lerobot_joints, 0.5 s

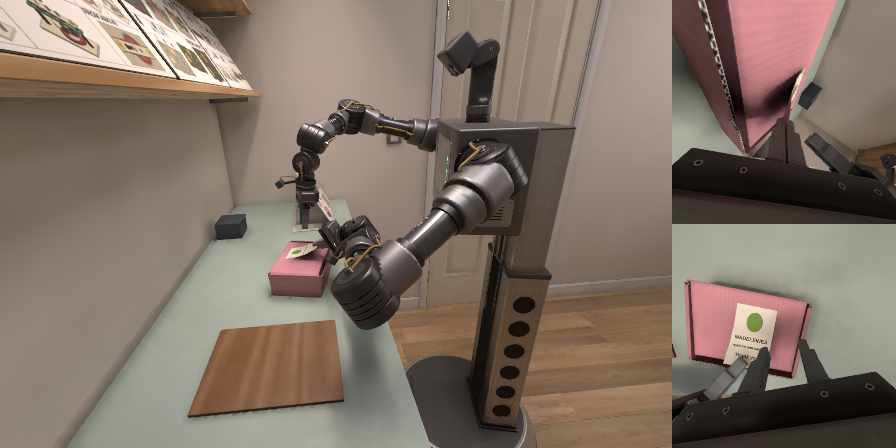R joints 107 -1 -109 79 -69 15 -33, 577 1 161, 11 6 -99, 41 -91 -1, 40. L joints 58 40 -91 130 6 -60 -6, 517 71 114, 75 -49 -44, 50 0 86, 0. Torso joints 753. Base. Camera 292 963 552, 16 -91 -37, -99 -16 -5
{"right_j1.pos": 107.0, "right_j2.pos": -0.8, "right_j3.pos": -109.4, "right_j4.pos": 78.7, "right_j5.pos": -69.1, "right_j6.pos": 14.8, "right_j7.pos": -33.2, "right_grip.pos": 36, "left_j1.pos": 57.6, "left_j2.pos": 40.3, "left_j3.pos": -91.1, "left_j4.pos": 129.8, "left_j5.pos": 5.6, "left_j6.pos": -60.2, "left_j7.pos": -5.6, "left_grip.pos": 0, "t1.pos": 752.6, "forward.pos": 0.0, "left.pos": 0.0, "turn_left.pos": 0.0}

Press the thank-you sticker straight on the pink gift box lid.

{"right_j1.pos": 100.8, "right_j2.pos": -12.6, "right_j3.pos": -113.5, "right_j4.pos": 62.1, "right_j5.pos": -66.8, "right_j6.pos": 14.6, "right_j7.pos": -33.8, "right_grip.pos": 36, "left_j1.pos": 51.3, "left_j2.pos": 39.7, "left_j3.pos": -90.0, "left_j4.pos": 128.1, "left_j5.pos": 14.5, "left_j6.pos": -58.1, "left_j7.pos": -16.7, "left_grip.pos": 0, "t1.pos": 752.7, "forward.pos": -0.1, "left.pos": 0.0, "turn_left.pos": 0.0}
